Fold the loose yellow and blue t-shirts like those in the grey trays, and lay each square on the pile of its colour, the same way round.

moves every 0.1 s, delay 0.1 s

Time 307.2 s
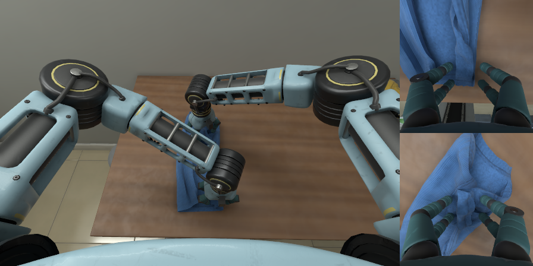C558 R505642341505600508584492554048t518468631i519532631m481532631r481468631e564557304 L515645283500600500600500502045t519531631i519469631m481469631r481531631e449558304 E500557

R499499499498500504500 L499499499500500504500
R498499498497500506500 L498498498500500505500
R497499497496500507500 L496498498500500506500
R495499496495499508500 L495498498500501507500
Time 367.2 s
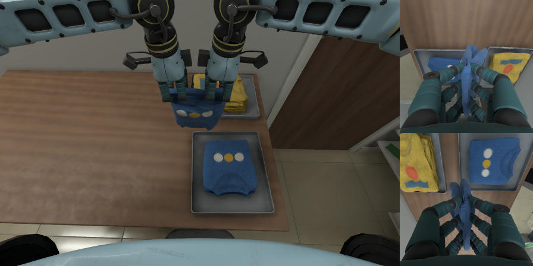C558 R511587333489599504501505400003t519489628i519508628m481509628r481490628e585530296 L488586332510599505498495600004t518511629i519491629m481490630r481511629e414531295 E500557

hold
hold
hold
hold
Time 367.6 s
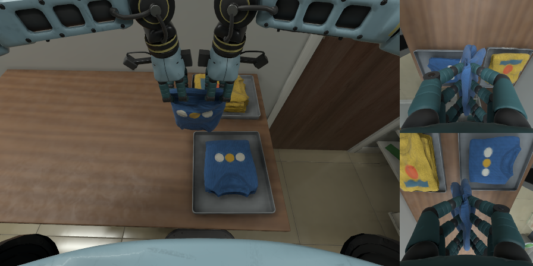C558 R511587333489599504501505400003t519489628i519508628m481509628r481490628e586530296 L488586332510599505498495600004t518511629i519491629m481490630r481511629e414531295 E500557

hold
hold
hold
hold
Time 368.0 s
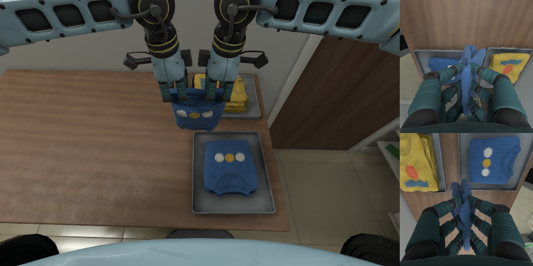C558 R511586333489599504501505400003t519489628i519508628m481509628r481490628e586530296 L488586332510599505498495600004t518511629i519491629m481490630r481511629e414531295 E500557

B500500499
B496500489
B489499472
B484499458
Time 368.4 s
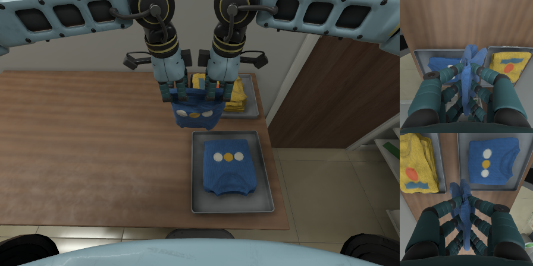C558 R512587332489599504501504400003t519489628i519508628m481509628r481490628e587530295 L488587332511599505498496600004t518511629i519491629m481490630r481511629e415531293 E500557

B484499456
B488500466
B494500484
hold
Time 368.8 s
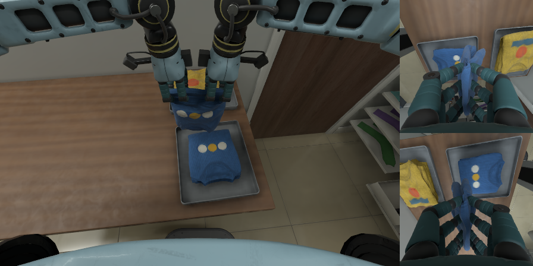C558 R511586333489599505501505400003t518489628i519508628m481509628r481490628e585530298 L488586333510599505498495600004t519511629i519491629m481490630r481511629e413531297 E500557

hold
hold
hold
hold
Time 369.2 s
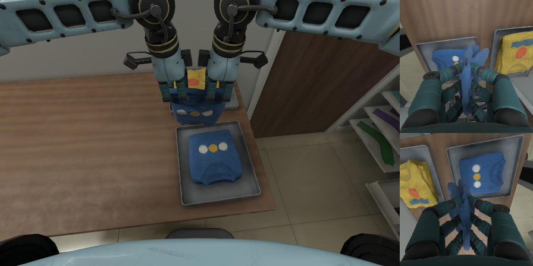C558 R511587333489599504501504400003t518489628i519508628m481509628r481490628e586530296 L488587332511599505498495600004t519511629i519491629m481490630r481511629e414531294 E500557

hold
hold
hold
hold
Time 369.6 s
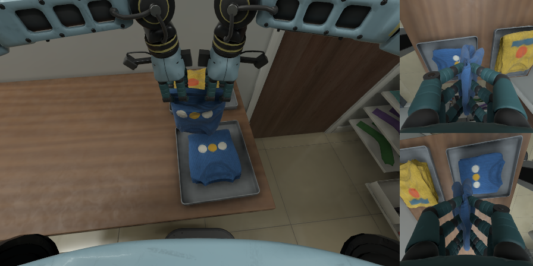C558 R511587333489599504501505400003t518489628i519508628m481509628r481490628e586530296 L488586332510599505498495600004t519511629i519491629m481490630r481511629e414531295 E500557

hold
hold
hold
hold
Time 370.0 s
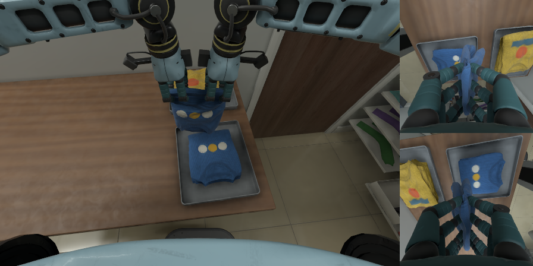C558 R511586333489599504501505400003t518489628i519508628m481509628r481490628e586530296 L488586332510599505498495600004t519511629i519491629m481490630r481511629e414531295 E500557

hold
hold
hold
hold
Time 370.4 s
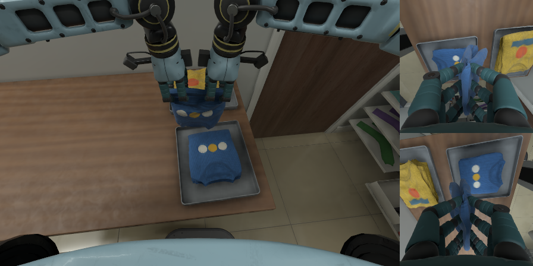C558 R511587333489599504501504400003t518489628i519508628m481509628r481490628e586530296 L488586332510599505498495600004t519511629i519491629m481490630r481511629e414531295 E500557

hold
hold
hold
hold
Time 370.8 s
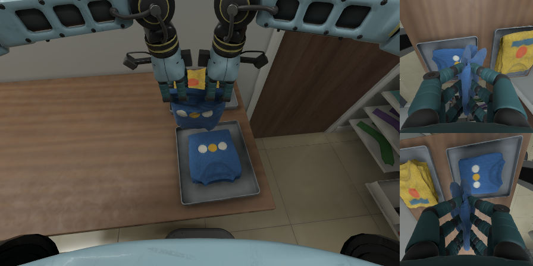C558 R511586333489599504501505400003t518489628i519508628m481509628r481490628e586530296 L488586332510599505498495600004t519511629i519491629m481490630r481511629e414531295 E500557

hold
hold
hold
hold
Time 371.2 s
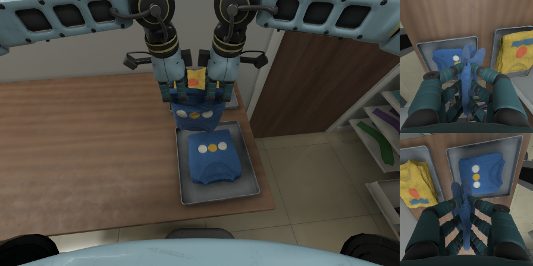C558 R511586333489599504501505400003t518489628i519508628m481509628r481490628e586530296 L488586332510599505498495600004t519511629i519491629m481490630r481511629e414531295 E500557

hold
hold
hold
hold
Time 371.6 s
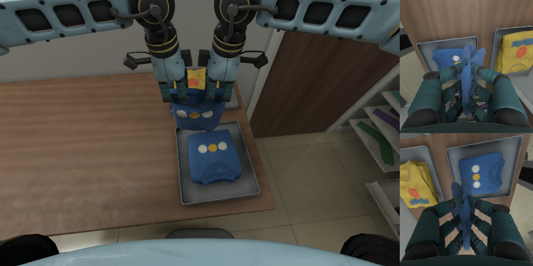C558 R511587333489599504501505400003t518489628i519508628m481509628r481490628e586530296 L488586332510599505498495600004t519511629i519491629m481490630r481511629e414531295 E500557

R502500497 L501499496
R503500495499499500500 L503499494499499500500
R505499492498498500500 L505499490
R507499489498497500500 L507500486498498500500
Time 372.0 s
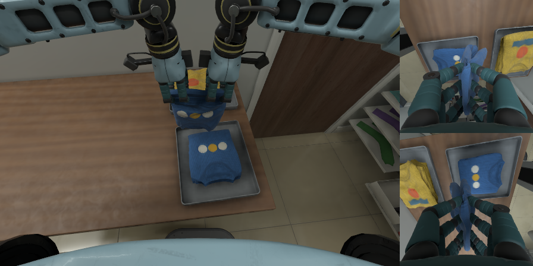C558 R512587332489599503502504400003t518489628i519508628m481509628r481490628e587530296 L489586331510599504497496600004t519511629i519491629m481490630r481511629e414531295 E500557

R510500485497497500500 L510500482497497499500
R511500483497497500500 L511500480496497499500
R512501481496496499500 L512501478496497499500
R512501480496495499500 L512501477496497500500
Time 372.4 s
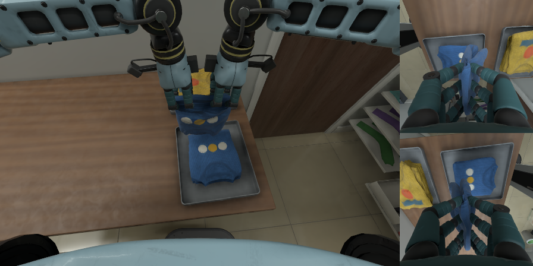C558 R516587327489599500506500400003t518489628i519508628m481509628r481490628e591531294 L492587325511599501494500600004t519511629i519491629m481490630r481510629e415531295 E500557

R512501479496495499500 L512502475496496500500
R512502478496496500500m500468478 L512502475496496500500
R512502478496496500500 L511502475496496499500
R511502477496496500500 L511502475496497499500
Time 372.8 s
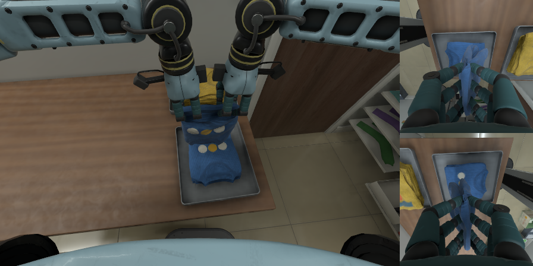C558 R520588319489599495511496401003t519489628i519508628m481509629r481490628e596532292 L497587316511599497489504599004t518511629i519491629m481490630r481510629e417530296 E500557

R510502477496496499500 L511502475496498499500
R510503476496497499500 L511503475496498499500
R510503476496498499500r500533478 L510503475496499499500
R511504475496499499500 L510504474496500499500
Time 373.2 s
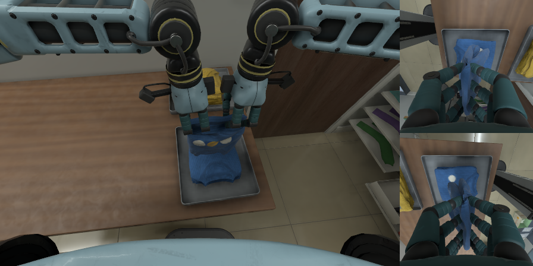C558 R523589311490599490515492401003t519489628i519508628m481509629r481490628e600533289 L501589308512599493486509599004t518511629i519491629m481489630r481510629e419530297 E500557

R511505474496500499500 L510505474496500500500
R510506474496500499500 L510506474497500500500
R509507474i500469478 L509506474497500499500
R509507475497500500500 L508507476497500499500
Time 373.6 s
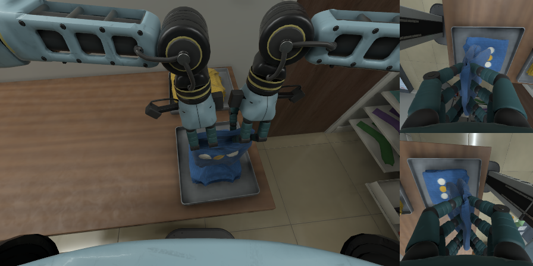C558 R527591303491599486515488402003t519489628i519508628m481510629r481490628e604534286 L504591299512599489486512598004t518511629i519491629m481489630r481510629e421530298 E500557

R507508477496500499500e509502493 L506509477496500499500t500478488
R506510480496499499500 L506510479e506503503
R504511483496499499500 L504511482497500499500e504502502
R502511486 L502511486497500499500
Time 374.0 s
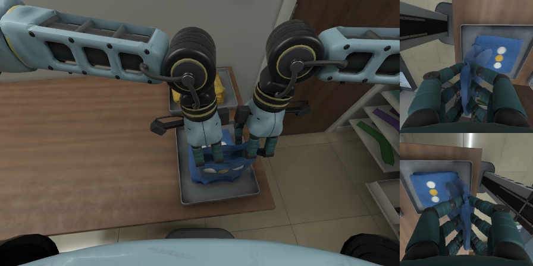C558 R529594296492598482515484403003t519489628i519508628m481510629r481490628e607535284 L507594292513598486486516598004t518510629i519491629m481489630r481510629e423531299 E500557

R501510489498500500500 L500510489
R500508492m500467477 L500507492498501500500
R500505495499500500500t500521489 L499504495
hold
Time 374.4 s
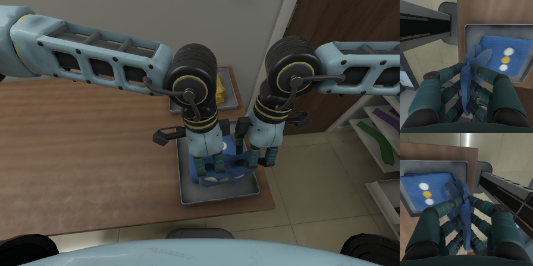C558 R530597293492598480515482403003t519489628i519508628m481510629r481490628e608536284 L507597289513598483487518597004t518510629i519491629m481489630r481510629e424532299 E500557

R500500498
hold
hold
hold
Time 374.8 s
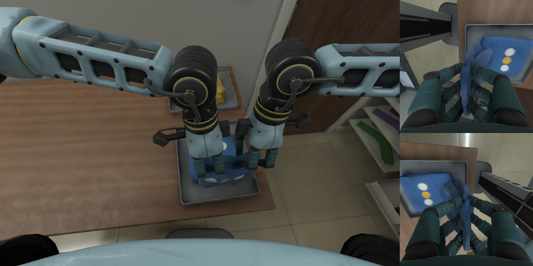C558 R530597293492598480515482403003t519489628i519508628m481510629r481490628e608537284 L507597289513598483487519597004t518510629i519491629m481489630r481510629e424533299 E500557

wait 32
R500502497 L500502497
R500505494 L500505494500499500500
R500509492 L500510492
R500512491 L500512491
R500514493499500499500 L500514493
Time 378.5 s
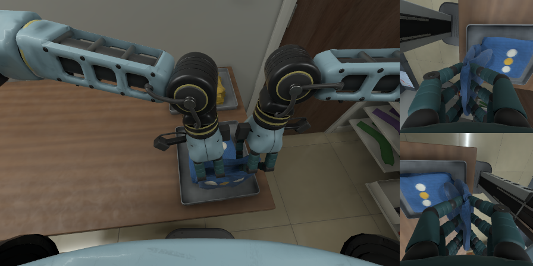C558 R530600291492598480515482403003t519489628i519508628m481510629r481490628e608538284 L507600287513598483487519597004t518510629i519491629m481489630r481510629e425533300 E500557

R500516495 L500515495
R499516497 L499516498499500499500
R499516499 L499516499
R500514499 L499514499
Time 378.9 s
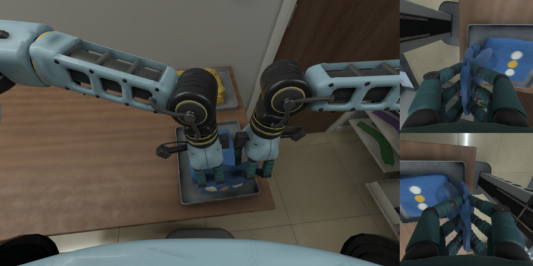C558 R530606290492598479515480403003t519490628i519508628m481510629r481490628e607540285 L507606286514597482487520597004t518510629i519491629m481489630r481510629e425536301 E500557

R500511500499500500500 L499511500
R500507499 L499507499
hold
R499501499
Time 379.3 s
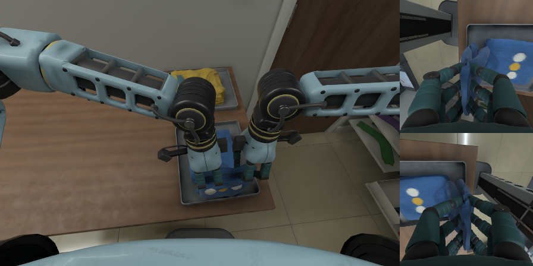C558 R530609290492597478515480403003t519490628i519508628m481510629r481490628e607541285 L507609286514597482487520597004t518510629i519491629m481489630r481510629e425537301 E500557

hold
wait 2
L500499500
R500500501 L499500502499500500500
R499501505499500500500 L499501505498500500500
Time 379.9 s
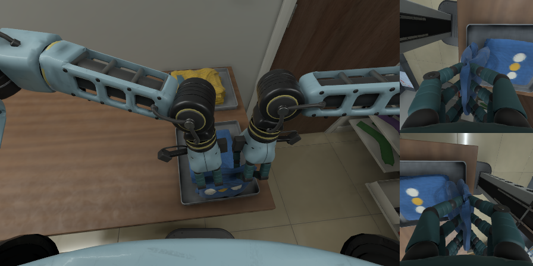C558 R530609290492597478515480403003t519490628i519508628m481510629r481490628e607541286 L507609287514597482487520597004t518510629i519491629m481489630r481510629e425538301 E500557

R498502509498500500500 L498502509497500500500
R497503513497500500500 L497502513497500499500
R497503516497500499500 L496503516496500499500
R497504518496500499500 L496504518496500499500
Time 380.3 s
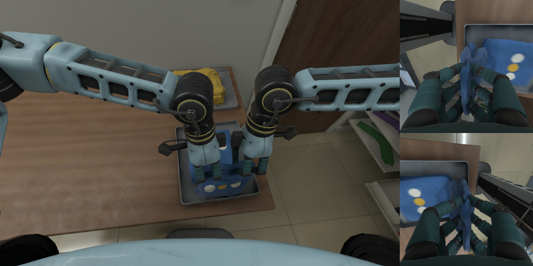C558 R529610294493597475515476404003t519490628i519508628m481510629r481490628e605542287 L506610291514597478487524596003t518510629i519490630m481489630r481510629e424540301 E500557

R496504519496499499500 L496505519496500499500
R496505519496499500500 L496505520496500499500
R496505519496500500500 L496506519496500499500
R497506519496500500500 L496506519496500499500
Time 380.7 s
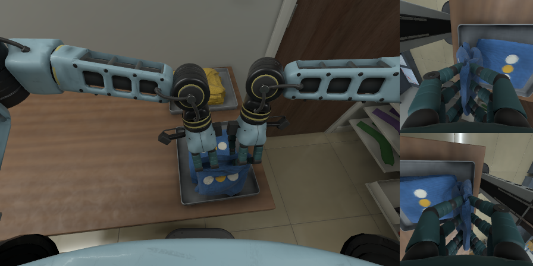C558 R528612301493595470515471405003t519490628i519509628m481510629r481491628e602544291 L505612298515595473488529595003t518510628i519490630m481489630r481510629e423543301 E500557

R497507518496500499500 L497507518496500500500
R497508518496500499500 L497507518496500500500
R497509517496500499500 L497508518496501499500i500535475
R496509517496500500500 L496510517496501499500
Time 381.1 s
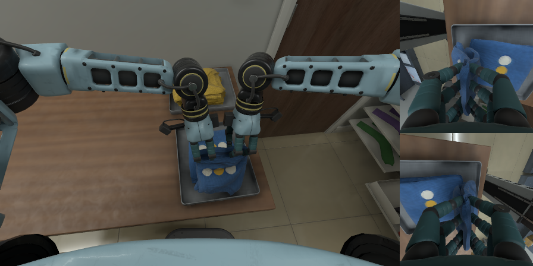C558 R527615308494593465515466407003t519490628i519509629m481510629r481491628e597546294 L504615304515593468488534593003t518510628i519490630m481489630r481510629e424547302 E500557

R497509515497499500500i500468477 L497510516497500499500r500467477
R497510513497499499500e486503508 L497510513497500500500
R498508510 L498508511498500500500
R498506508 L498506508
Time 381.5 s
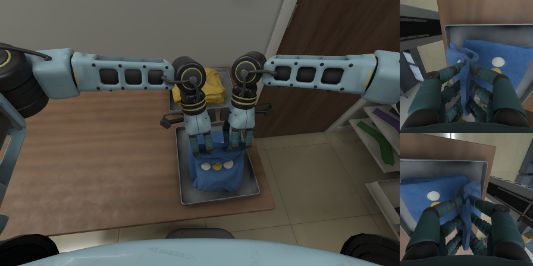C558 R527618313495592461516462409003t519490628i519509629m481510629r481491628e593548296 L504618310516592464489538592003t518510628i519490630m481489630r481510629e425550302 E500557

R499503504500500500500 L499503504499500499500
hold
hold
hold
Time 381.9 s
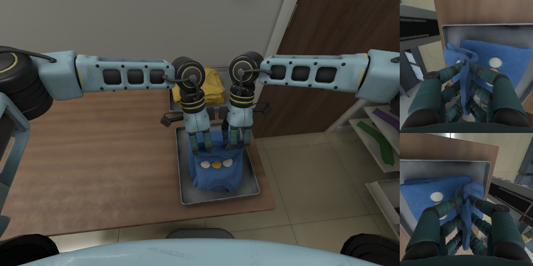C558 R526619314495592461516462409003t519490628i519509629m481510629r481491628e592548297 L503619311516591463489539591003t518510628i519490630m481489630r481509629e426551302 E500557

hold
R499501501499500500500 L499501501
R499503504 L499503503499500500500
R499507507498500500500 L498506507498500500500
R498509509497500500500 L497509509497500500500
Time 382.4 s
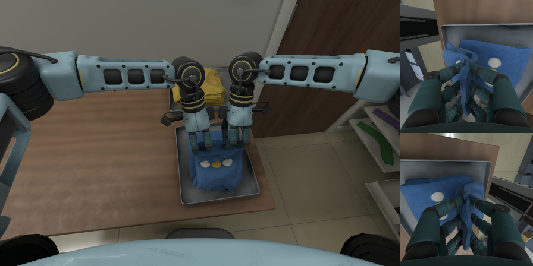C558 R526620316495591459516461409003t519490628i519509629m481510629r481491628e591549298 L503620312516591462489540591003t518510628i519490630m481489630r481509629e426552302 E500557

R498511511496500499500 L497511511497500500500
R497512513496500499500 L497512513497500500500
R498513513496500499500 L497513513497500499500
R497513513497500500500 L497513513497500499500
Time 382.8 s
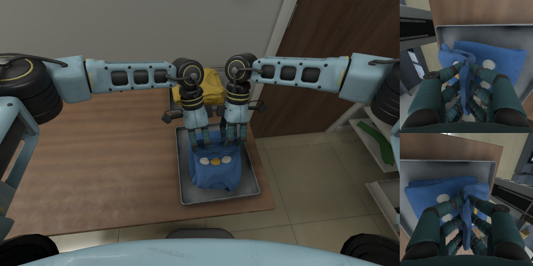C558 R526624320496589455515456412003t519490628i519509629m481510629r481491628e585552300 L502624316516589458489544589003t518510628i519490630m481489630r481509629e429555303 E500557

R498513512497500500500m500466476 L498513513497500499500
R498513512497500499500 L498513512497500500500
R498513512497500499500 L498513512497500500500
R498513512497499499500 L497513512497500499500
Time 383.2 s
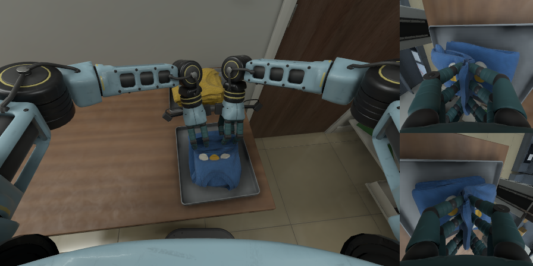C558 R525629325496587451515452414003t519490628i519509629m481510629r481491628e579556301 L502629321517587454490548587003t518509628i519490630m481489630r481509629e433559303 E500557

R498513512497500500500 L497513512497500499500
R498513510497500500500 L498512511497500499500
R498510508498500500500 L498510508
R499507505 L499507505499500500500
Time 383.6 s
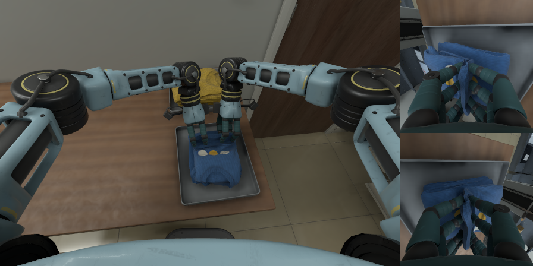C558 R524633329496585447515448416003t519490628i519509629m481510629r481491628e573560302 L501633325518585451491551585003t518509628i519490630m481489630r481509629e437563303 E500557

R499504502499500499500 L499504503
hold
hold
hold
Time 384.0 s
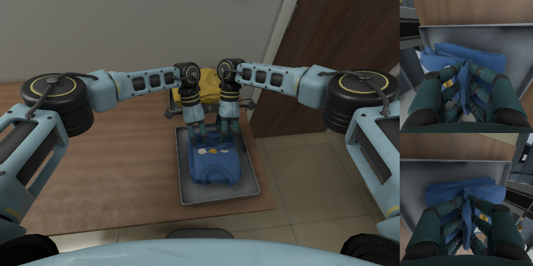C558 R524635330497584447514447416003t519490628i519509629m481510629r481491628e571562303 L501635326517585450490552585003t518509628i519490630m481489630r481509629e439564303 E500557

hold
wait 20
R500500501500499500500 L499500500499499500500
R499501503 L499501502
R498501506499498500500 L498501504499499500500
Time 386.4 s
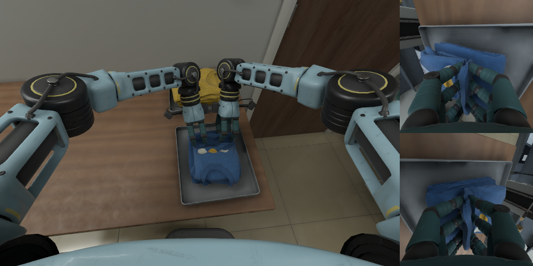C558 R524635330497584447515447416003t519490628i519509629m481510629r481491628e570562303 L501635327518585450490552585003t518509628i519490630m481489630r481509629e439564303 E500557

R498502507499498500500 L497502506499499499500
R498502508499497500500 L497502506498498499500
R498502508 L497502506
R498501506499498500500 L498502506499498500500
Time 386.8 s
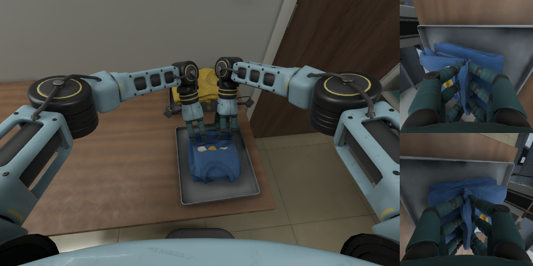C558 R523636333499584445517446417003t519490628i519509629m481510629r481491628e564564303 L500635329519584449489554583003t518509628i519490630m481489630r481509629e441565303 E500557

R498501505499498500500 L498502505499499500500
hold
hold
hold
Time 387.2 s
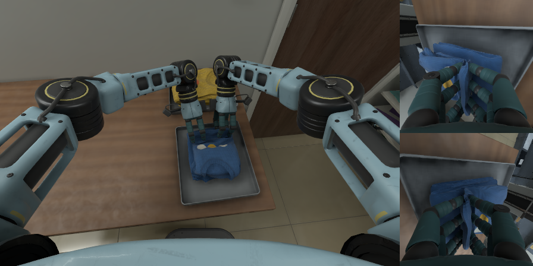C558 R523636335500583444518445418003t519490628i519509629m481510629r481491628e560565303 L500636331520583448488555583003t518509628i519490630m481489630r481509629e443566302 E500557

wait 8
Rt500514493i500475485m500474484r500524486 Lt500485492i500528482m500528482r500475484
R500499499501500500500t500501500i500494497m500492496r500506498 L500499499t500499499i500508495m500509495r500494497
Rt500490503i500510502m500508501r500490502 Lt500509503i500492501m500493501r500509502
Rt500484503i500517502m500515502r500483503 L500498499501500500500t500516503i500485501m500486501r500516503
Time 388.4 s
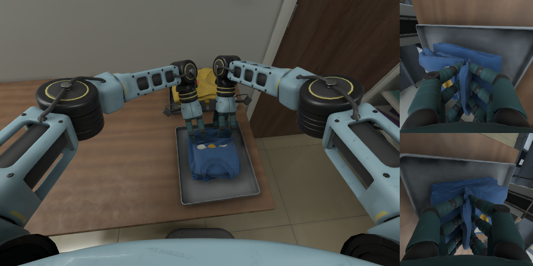C558 R523636335500584445518446418008t519487629i519511629m481512630r481489629e560565303 L500636331520583448488555583007t518512629i519489630m481487630r481511629e443566302 E500557

Rt500488503i500514502m500513502r500486503 Lt500513502m500488501
R500498498501501500500t500488501i500515501m500514501r500485501 L499498499t500513501i500485501m500486501r500515501
Rt500495500i500507500m500507500r500493500 L499498499501500500500t500505500i500494500m500494500r500506500
Rt500494500i500507500m500507500r500493500 Lt500506500i500493500m500493500r500507500
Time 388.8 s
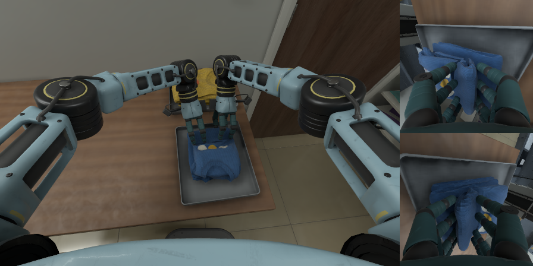C558 R523636335499584446518447417039t519472631i519527631m481527631r481472631e561564303 L500636331520584449488554583039t518528631i519473631m481473631r481528631e442566303 E500557

Rt500496500m500505500 L500498500t500504500i500495500m500495500r500505500
R500498499501500500500i500503500r500496500 L499498500501500500500r500504500
Ri500502500r500498500
hold
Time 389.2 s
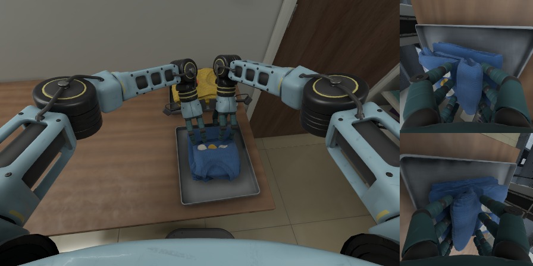C558 R523635335499584446518447417046t519469631i519531631m481531631r481469631e562564303 L500635331520584450488553584046t518531631i519468631m481469631r481532631e442565303 E500557

R501499499501501500500 L500499499
L500499499501500501500
hold
R500499498
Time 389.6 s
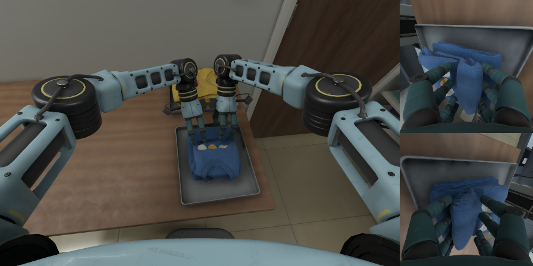C558 R523635336499585447517448416047t519469631i519532631m481531631r481469631e562563303 L500635331519585450488552584047t518531631i519468631m481468631r481532631e442565303 E500557

hold
L499499499
hold
R500499498
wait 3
R500499500501500500500 L500499500
R499499502t500499500i500501500m500501500r500499500 L499499502501500500500t500501500i500499500m500499500r500501500
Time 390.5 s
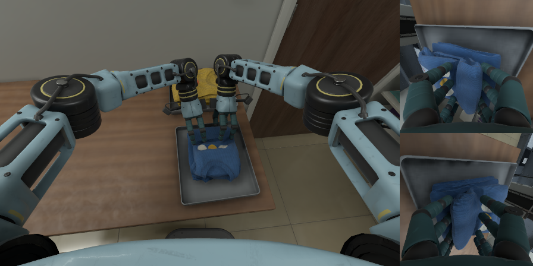C558 R523635336499585447517448416047t519469631i519532631m481531631r481469631e563563303 L500635332519585450488552584047t518531631i519468631m481468631r481532631e442565303 E500557

R499498504502500501500 L499499504502500500500
R498498506503500501500 L498498506503501500500
R499498508503500501500t500499500i500501500m500501500r500499500 L498498508503501500500m500499500
R499498509503500501500 L498498509504500500500
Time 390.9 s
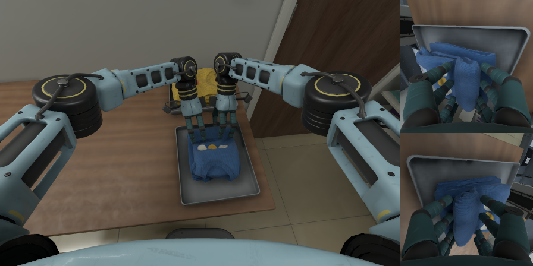C558 R522635338498586450518451415048t519468631i519532631m481532631r481468631e561563303 L499635334519586452488550586048t518532631i519468631m481468631r481532631e443564303 E500557

R499499508503500501500 L499499509504500500500
R498499508504500501500 L498499509504500501500
R498499508504500500500 L498499508504500501500
R499499508504500500500 L498499508504500501500
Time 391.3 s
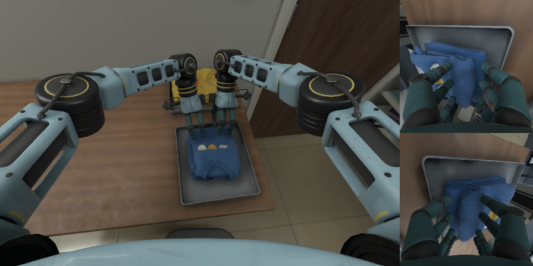C558 R522635342497588453518454413049t519467631i519533631m481532631r481468631e559563303 L499635338518588456488546588048t518532631i519468631m481467631r481532631e444564303 E500557

R499499508504500500500 L498500509504499501500
R498500508504500501500 L498500509504499501500
R499500507504501501500 L499500507504500500500
R499500504 L499499505503500500500
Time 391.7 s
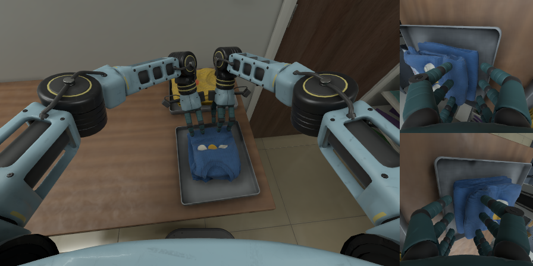C558 R521635345496590457518458411049t519467631i519533631m481532631r481468631e556563303 L498635341518590460487542590048t518532631i519468631m481467631r481532631e446564303 E500557

R500499501502500500500
R500499499
hold
hold
hold
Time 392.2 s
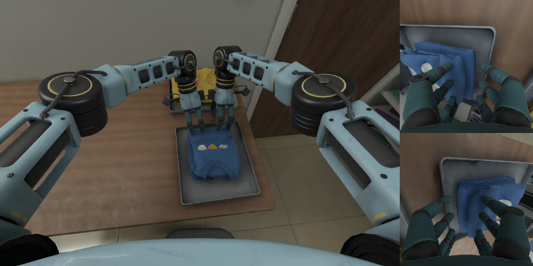C558 R521635346496591458518460410049t519467631i519533631m481532631r481468631e556563303 L498635342518591462487541590048t518532631i519468631m481467631r481532631e446563303 E500557

hold
R500499497
R500499496 L499499497
hold
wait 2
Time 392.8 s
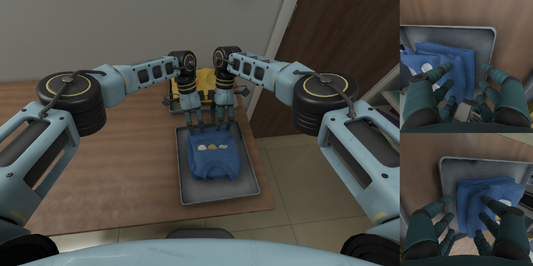C558 R521635346496591458518460410049t519467631i519533631m481532631r481468631e557563303 L498635342518591462487541590048t518532631i519468631m481467631r481532631e445563303 E500557

R501493498501501500500t500499500i500501500m500501500r500499500 L500494498501500500500t500501500i500499500m500499500r500501500
R501488498502501500500t500498500i500502500m500502500r500498500 L500488498503500501500t500502500i500498500m500498500r500502500
R501480497504501501500 L500480497505501501500
R500475495506502501500t500497500i500503500m500503500r500497500 L499475496506501501500t500503500i500497500m500497500r500503500
